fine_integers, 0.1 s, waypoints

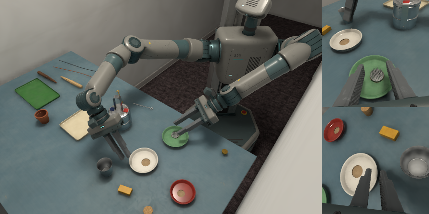R 678 -617 58, 39 45 -81, 8 -89 -45, 18. L 541 -394 59, 19 -80 -57, -97 -23 0, 47. Camera 1180 -471 836, -70 0 -71, 1 100 -1
67841,-61657,5822,-26053,179,-5514,1839,54052,-39395,5855,18499,-14662,9707,4701

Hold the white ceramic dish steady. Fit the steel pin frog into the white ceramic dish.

67853,-61651,5812,-26056,175,-5499,1839,54051,-39596,5455,18422,-14652,9708,4701
